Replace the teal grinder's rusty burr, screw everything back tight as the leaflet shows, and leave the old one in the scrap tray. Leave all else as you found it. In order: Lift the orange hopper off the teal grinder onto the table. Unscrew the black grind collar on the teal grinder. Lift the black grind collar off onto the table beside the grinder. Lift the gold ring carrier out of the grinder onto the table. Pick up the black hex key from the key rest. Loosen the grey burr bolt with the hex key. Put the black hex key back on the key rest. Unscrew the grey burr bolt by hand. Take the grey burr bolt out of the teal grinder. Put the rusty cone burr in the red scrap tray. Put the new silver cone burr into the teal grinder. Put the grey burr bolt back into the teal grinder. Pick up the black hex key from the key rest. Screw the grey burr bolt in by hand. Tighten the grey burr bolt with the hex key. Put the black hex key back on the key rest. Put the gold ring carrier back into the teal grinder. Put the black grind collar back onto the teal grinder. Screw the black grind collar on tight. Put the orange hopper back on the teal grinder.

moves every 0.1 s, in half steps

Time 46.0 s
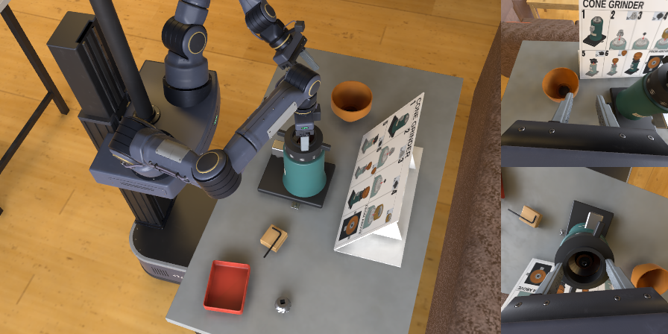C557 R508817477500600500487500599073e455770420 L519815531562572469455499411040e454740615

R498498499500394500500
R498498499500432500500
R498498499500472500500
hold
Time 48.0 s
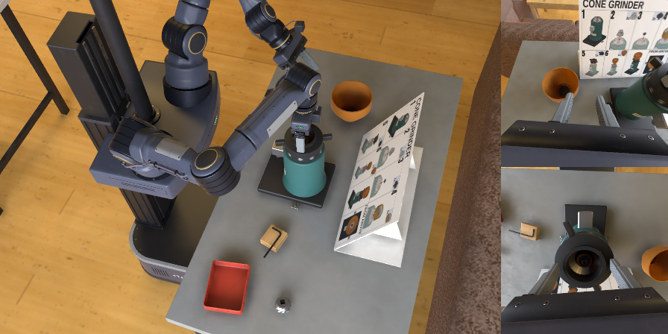C557 R509817476500600500524500597088e455767421 L519815531562572469455499411040e454740615

R497498500500614500500
R498498499500614500500e493480505
R498498499500612500500
R497498500500614500500
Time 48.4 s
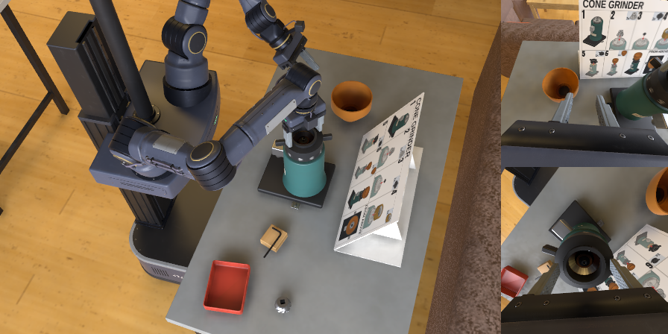C557 R508817476499600500591500541088e453762422 L519815531562572469455499411040e454740615

R497498500498616499500
R497498500498614499500
R497500500501614498500e491480508
R498500499501614498500
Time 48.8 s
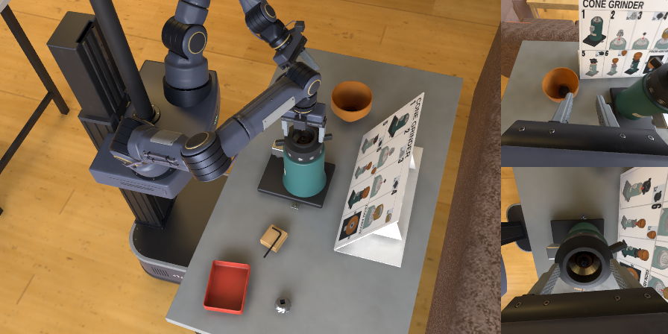C557 R508817477500600500592500461088e451757424 L519815531562572469455499411040e454740615

R497498497500614500500
R498496499500616500500
R497498500500616500500
R497500500500616500500
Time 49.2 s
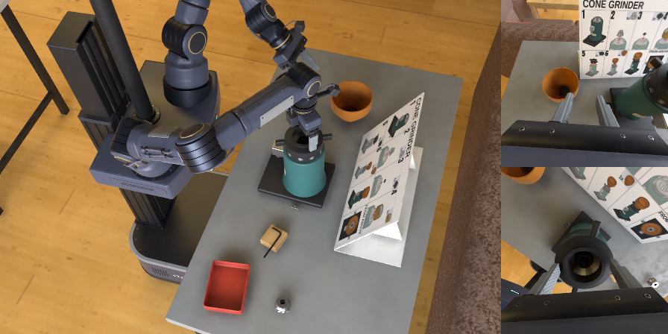C557 R508817476500600500534500406088e448751427 L519815531562572469455499410040e454740615

R497498500500612500500
R498498499500616500500e493480515
R498498499498616499500
R498498499498616499500
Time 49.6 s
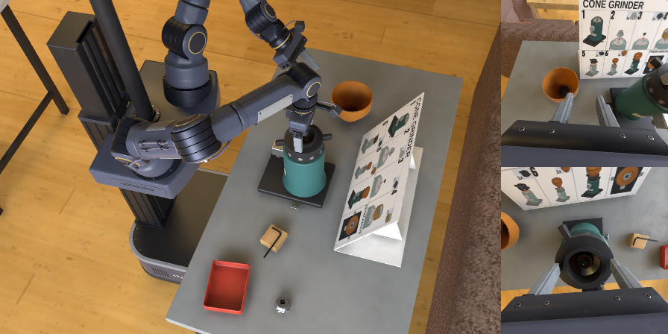C557 R509817476500600500455500410088e446747430 L519815531562572469455499410040e454740615

R497498500500614500500
R497498500500614500500
R497500500500614500500
R497500500500612500500
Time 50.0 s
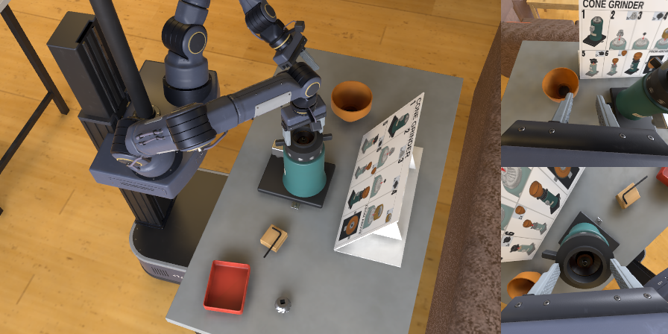C557 R508817477500600500408500461088e444742435 L519815531562572469455499411040e454740615

R498500499500614500500e494486516
R498500499500612500500
R498498499500580500500
R497498500498534499500
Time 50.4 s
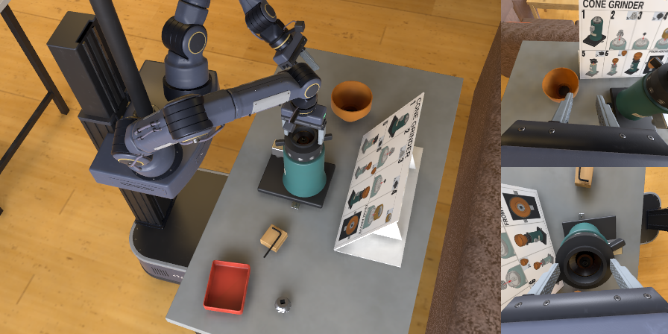C557 R508817476500600500408500538088e443739438 L519815531562572469455499410040e454740615

hold
R497500500500498500460
R498500499500498500460
R498500499500500500460
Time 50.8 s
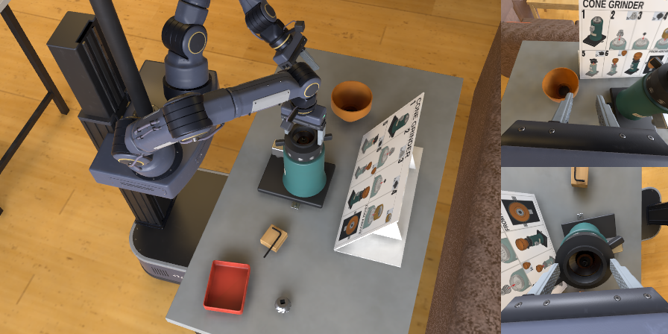C557 R509817477500600500410500544088e443738438 L519815531562572469455499411040e454740615

R497498500
hold
R497498500500500500460
R498498499501496498490
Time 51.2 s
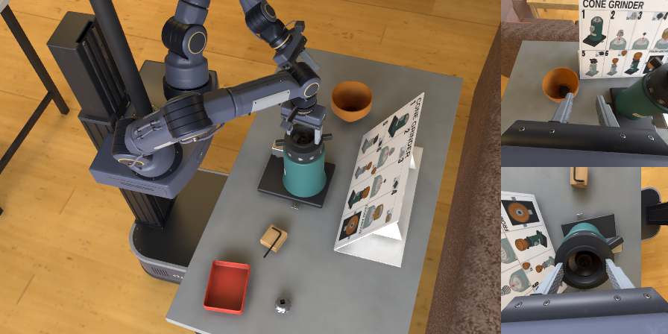C557 R508817477500600500411500545073e443738438 L519815531562572469455499411040e454740615

R498498499501462498490
R498498499500420500490
R498498499500394500500
R498498499500388500500
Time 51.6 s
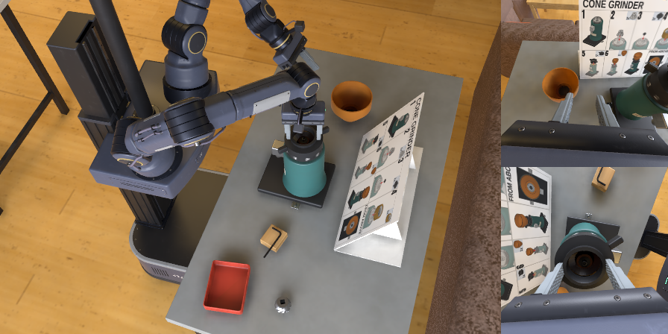C557 R508817477500600500400500510072e444740436 L519815531562572469455499411040e454740615

R498498499500384500500
R498498499500384500500
R498498499500384500500
R500498497500386500500
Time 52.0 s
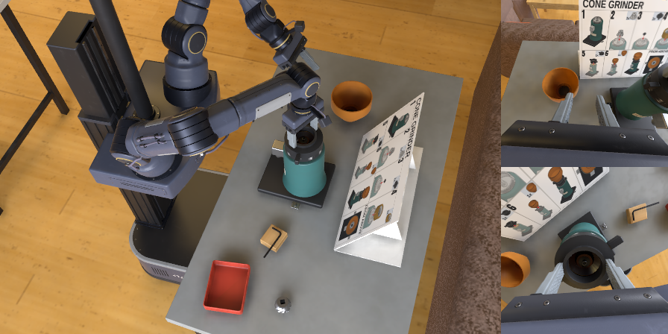C557 R508817477500600500432500426072e445745432 L519815531562572469455499411040e454740615

R501498498500388500500e514530477
R500498500500384500500
R500498500501384498500
R500498500501384498500
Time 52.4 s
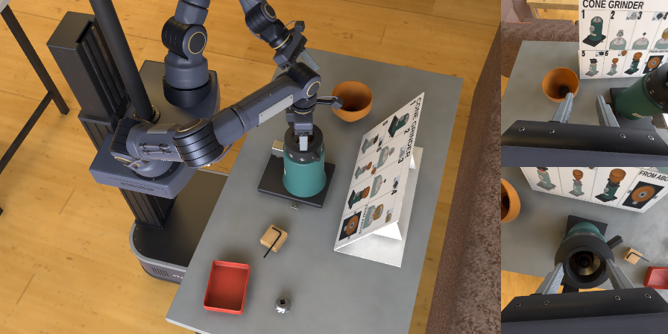C557 R508817477499600500506500400072e448750428 L519815531562572469455499411040e454740615

R500498500501384498500
R500498500501384498500
R500498500501386498500
R500498500500386500500
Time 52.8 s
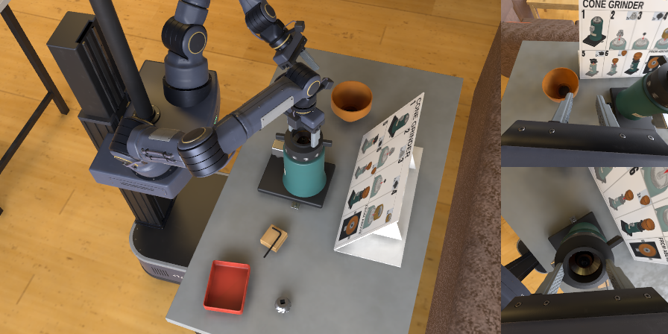C557 R508817476500600500577500437072e450755425 L519815531562572469455499411040e454740615

R500498500500386500500e513532487
R500498500502386501500
R500498500502388501500
R500498500502388501500
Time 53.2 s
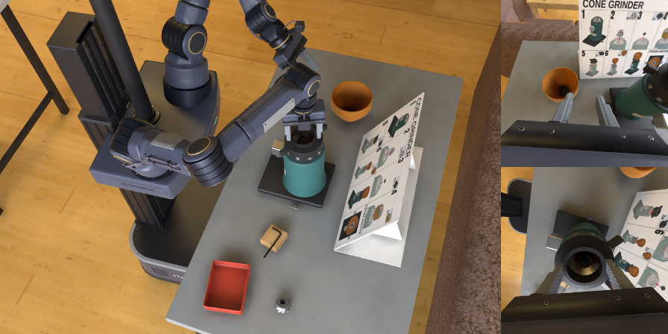C557 R508817476500600500599500513072e452760422 L519815531562572469455499411040e454740615

R500498500500388500500
R499498502500386500500e514530493
R499498502500386500500
R499498502500386500500
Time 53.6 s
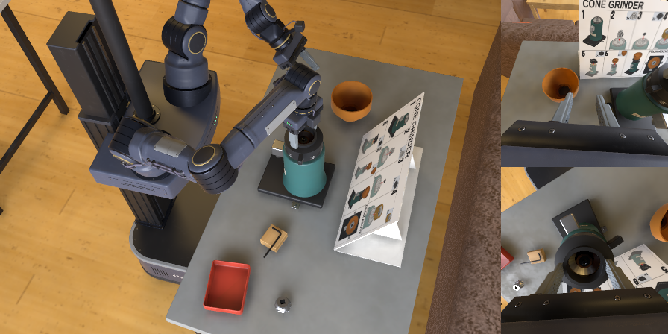C557 R508817476500600500567500574072e454766421 L519815531562572469455499410040e454740615

R497498500500386500500
R498498499500384500500
R498498499500388500500e510526498
R498498499500388500500
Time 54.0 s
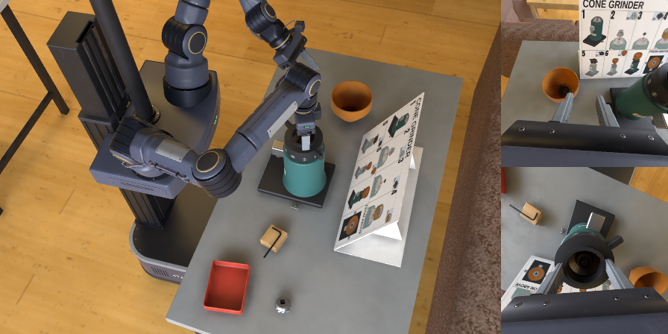C557 R508817477500600500482500598072e456770420 L519815531562572469455499411040e454740615

R498498499500420500500
R498498499500466500500
hold
hold
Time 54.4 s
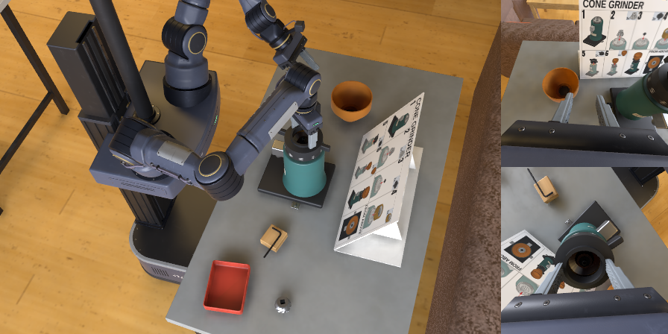C557 R508817477500600500449500586072e456772420 L519815531562572469455499410040e454740615

R498498499500502500516
hold
hold
R497498500500500500500
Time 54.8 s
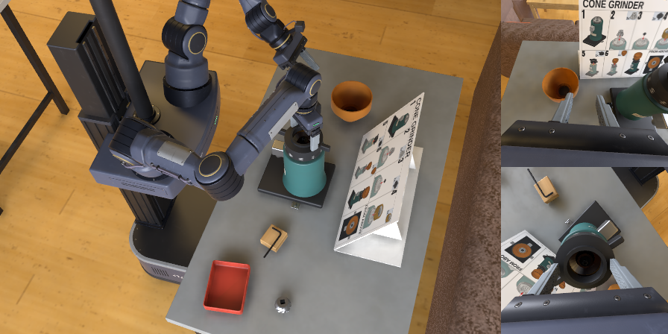C557 R509817476500600500449500586088e456772420 L519815531562572469455499411040e454740615

R497498500500502500500
R497498500500536500500
R497498500500580500500
R497498500500606500500e495482503
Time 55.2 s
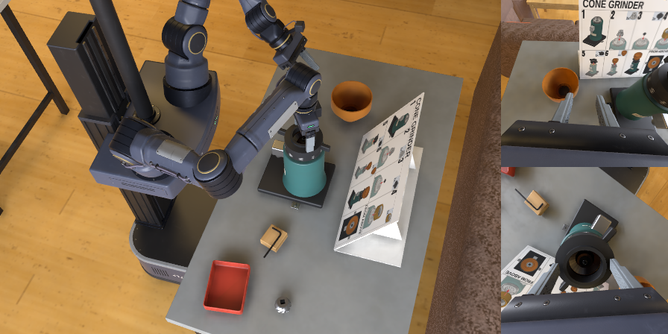C557 R509816476500600500473500596088e456770420 L519815531562572469455499411040e454740615

R497498500500614500500
R498498499500616500500
R498496499500616500500e492480504
R497498500498614499500
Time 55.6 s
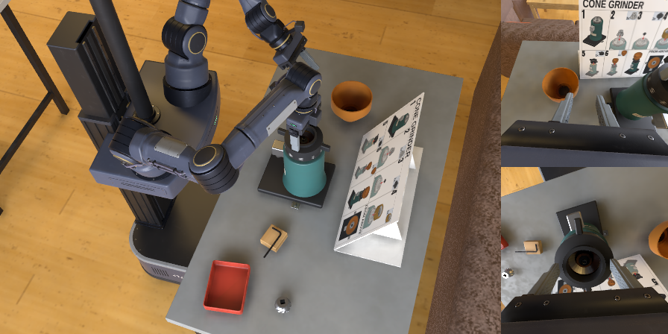C557 R509816477500600500552500586088e454766421 L519815531562572469455499411040e454740615

R497498500500614500500
R497498500501616498500
R498498499501616498500
R497500500500614500500e494480508
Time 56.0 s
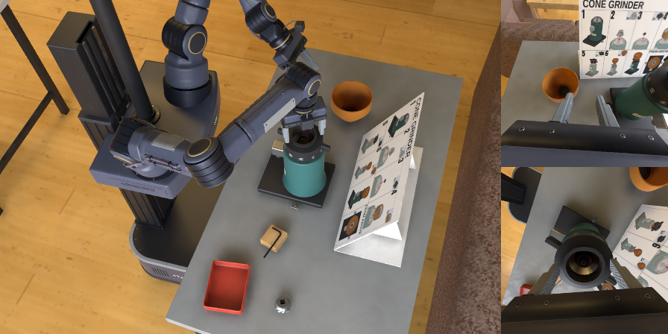C557 R508816477500600500598500521088e452760422 L519815531562572469455499411040e454740615

R497498500500616500500
R497498500500616500500
R498498499500616500500
R498498499500616500500
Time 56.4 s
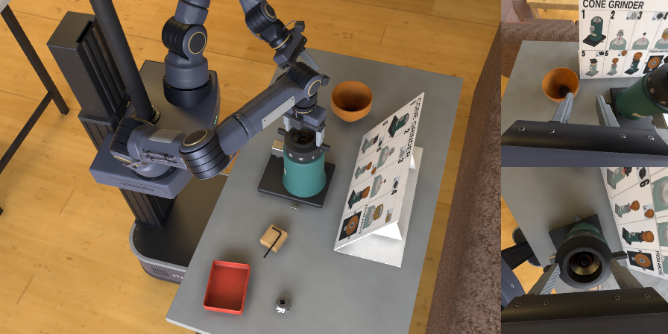C557 R509816477500600500576500435088e450755425 L519815531562572469455499411040e454740615

R498498499500614500500
R497498500498614499500e491480511
R497500500498614499500
R497498500500612500500
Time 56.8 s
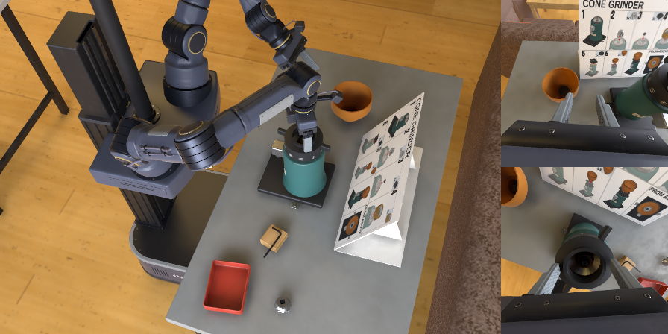C557 R508816477500600500505500400088e448751427 L519815531562572469455499411040e454740615

R498498499500616500500
R497498500500614500500
R497498500500614500500
R497498500500614500500
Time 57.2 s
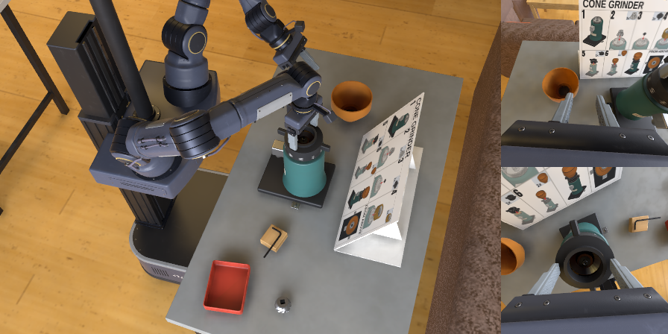C557 R508816477499600500431500428088e446745431 L519815531562572469455499410040e454740615

R498498499498614499500
R498500499498614499500
R496500499500616500500
R496500499500616500500
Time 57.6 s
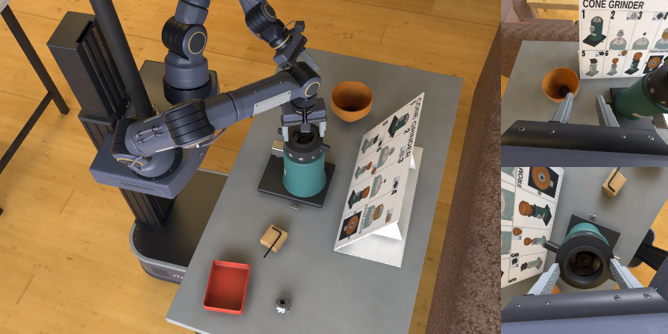C557 R508816477500600500400500501088e444741436 L519815531562572469455499410040e454740615

R497500500500612500500e494488516
R498500499500578500500
R498500499500536500500
hold
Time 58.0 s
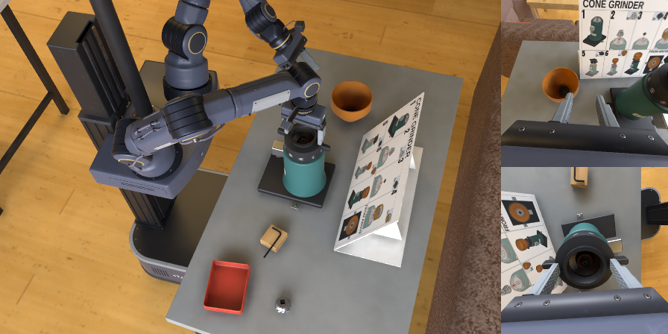C557 R508817477500600500411500545088e443739438 L519815531562572469455499410040e454740615

R497498500500500500460
R498498499500500500460
R498498499501500498460
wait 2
R497498500500500500460
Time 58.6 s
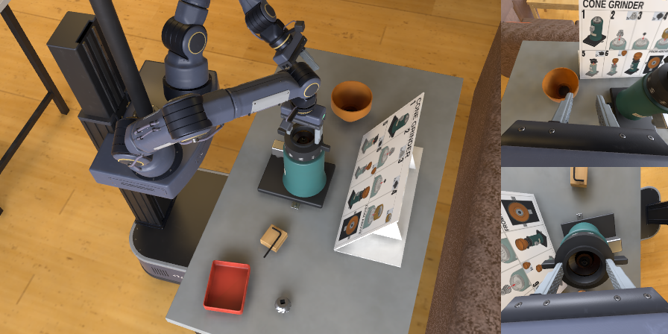C557 R508817477500600500411500545074e443739438 L519815531562572469455499411040e454740615

R498498499498498499490
R498498499498468499490
R498498499500428500490
R498498499500404500500
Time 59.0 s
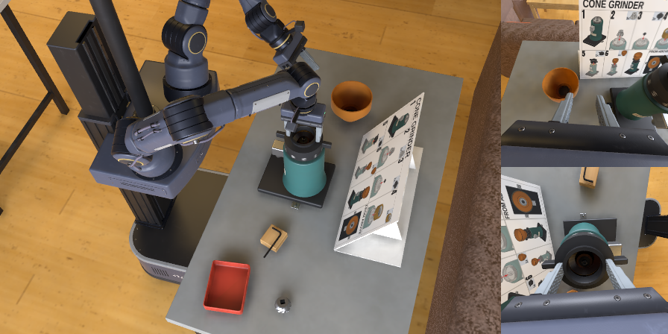C557 R508817477500600500405500531073e443740437 L519815531562572469455499411040e454740615

R498498499500402500500
R498498499500400500500
R498498499500398500500
R498498499500400500500
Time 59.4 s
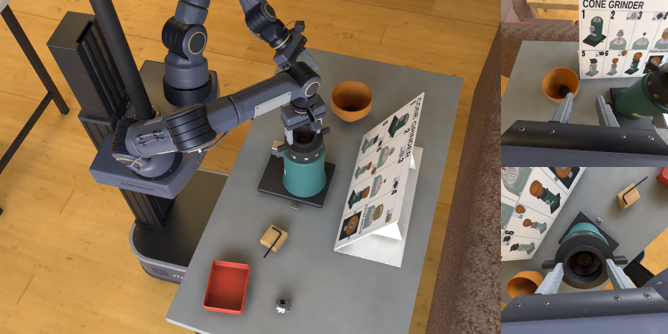C557 R508817477500600500412500453073e445743433 L519815531562572469455499411040e454740615

R500498500500402500500
R500498500500398500500
R500498500500398500500
R500498500500400500500e511528481
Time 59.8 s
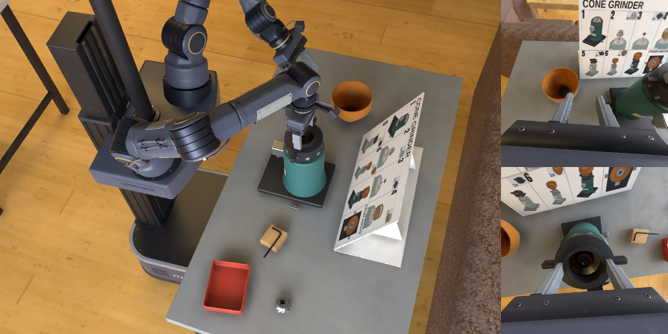C557 R508816477500600500465500406073e446747430 L519815531562572469455499411040e454740615

R500498500500402500500
R498500499500400500500
R498498499501402498500
R498496499501430498500
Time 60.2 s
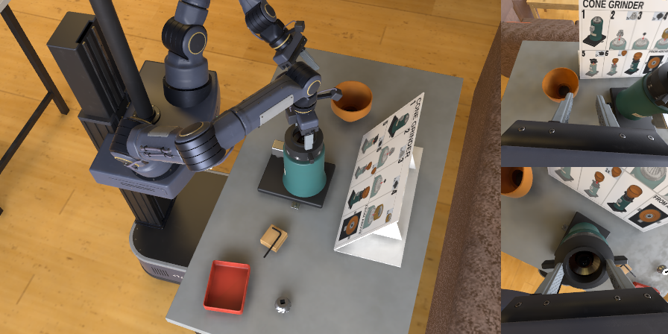C557 R508816477500600500534500406073e448752427 L519815531562572469455499410040e454740615

R500492500
R500492500500494500500
hold
hold
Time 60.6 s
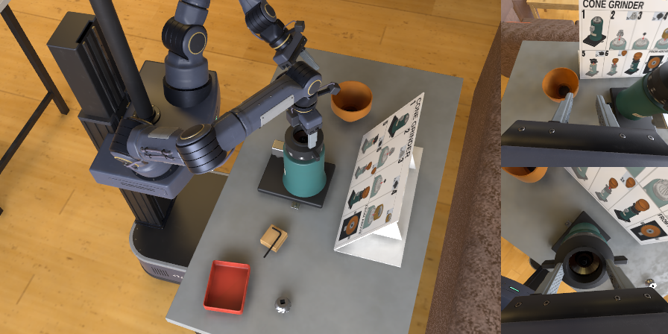C557 R509815476499600500546500411073e449753426 L519815531562572469455499410040e454740615

R497498500
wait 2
R497488500
R497478500
R497464500
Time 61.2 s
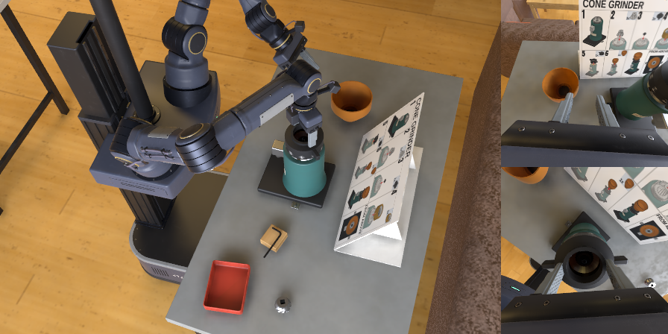C557 R509814477500600500546500411073e448752427 L519815531562572469455499411040e454740615

R496454499
R494444498
R487444494500504500500
R457460483500514500500
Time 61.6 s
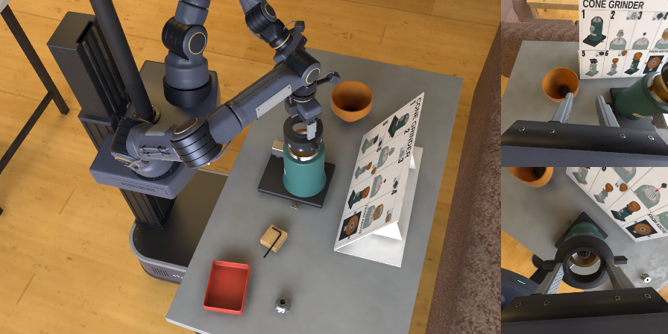C557 R508804476500600500545500411073e446748428 L519815531562572469455499410040e454740615

R423482470500524500500 L497498497500500500540
R398498459500530500500 L493496489500502500540
R394504456500530500500e400460461 L491494480500504500540
R395510457500532500500 L486494460501508498540
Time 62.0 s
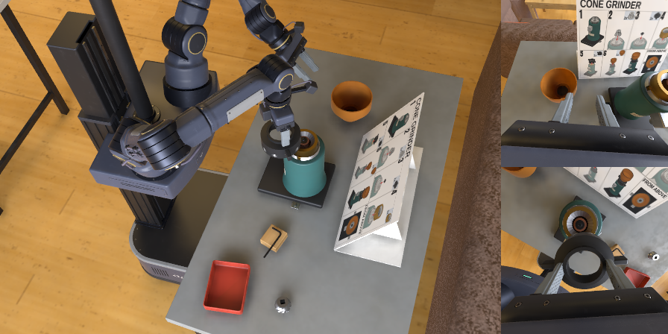C557 R490802469501600500528500404073e428740421 L518815529561572468454499411040e455740614

R403518460500532503500 L480492439501510498540
R412530465500534503500 L474490419500514500540
R423542470502532501500 L470486408500518500535e566516459
R434556473500532500500 L470486399500520500500e572520451
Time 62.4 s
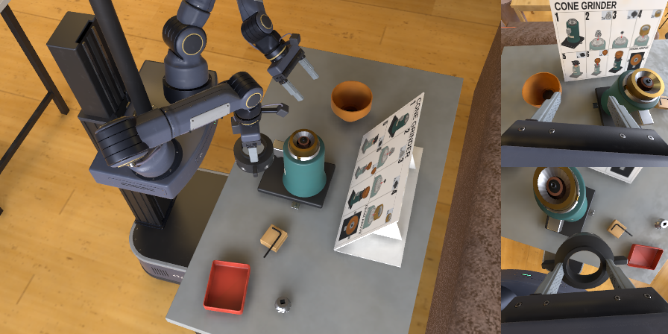C557 R472808462500600500505500400073e408732420 L514813514558572462446500416090e466742608

R443568478500532500500 L468486398502520501500e570520441
R454584483500532500500 L467486397502520501500e564518433
R463594485500532500500 L467486399500520500500e558516431
R471600488500532500500 L471488413500516500500e547514438
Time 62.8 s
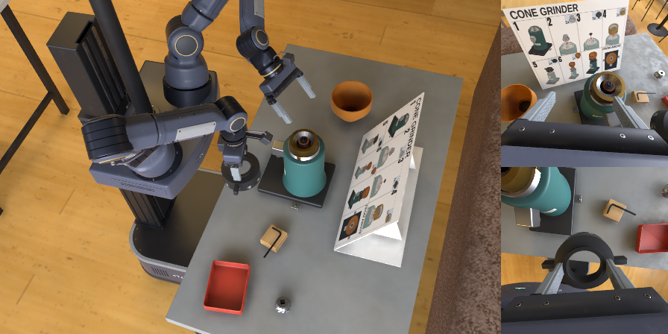C557 R462825458500600500482500402073e404731420 L507811493552573455435500424101e479745594

R474604491500532500500 L477490428499514502500
R475606492500532500500 L483492452499510502500
R477606494500532500500 L489494470
R478594495500528500500
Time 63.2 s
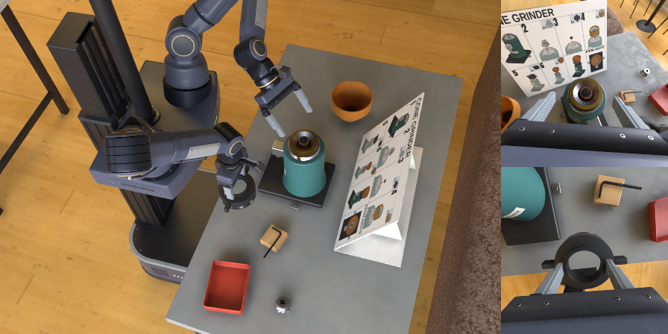C557 R458847456499600501460500408073e414738415 L504809482548573452429500429101e484747586

R480580496500524500500e555542478 L495498496498502499500
R485556496498518499500
R490536499500512500500
R496514499
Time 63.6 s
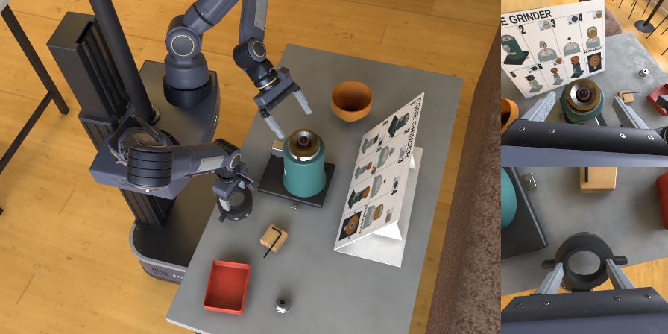C557 R455860455499600500448500414073e423745412 L503809481548573451429500430101e484747585

hold
hold
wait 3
R500498503
hold
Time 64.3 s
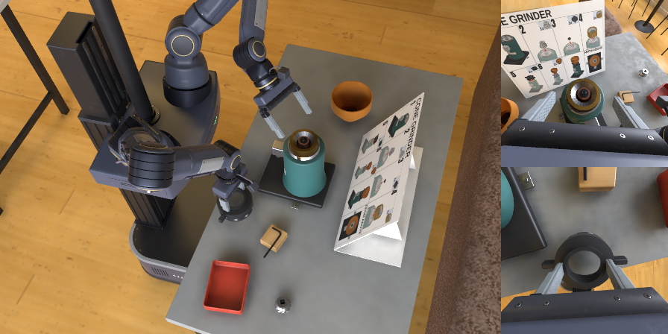C557 R455861455499600501447500415073e424745412 L503809481548573451429500430101e484747585

hold
hold
L503508497
L508520494
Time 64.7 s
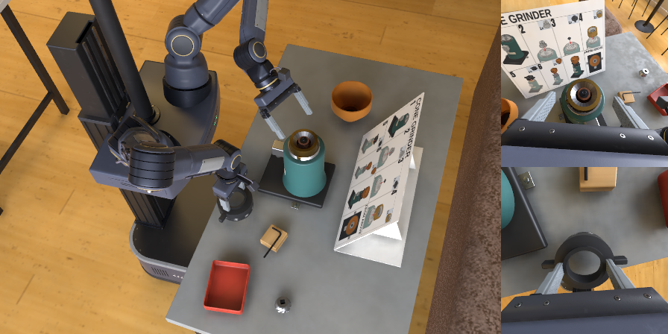C557 R455861455499600501447500415073e424745412 L504810481548573451429500430101e485747585

L512530489
L514536486
R500504500 L514538486503500500500
R500510500498500499500 L513534487
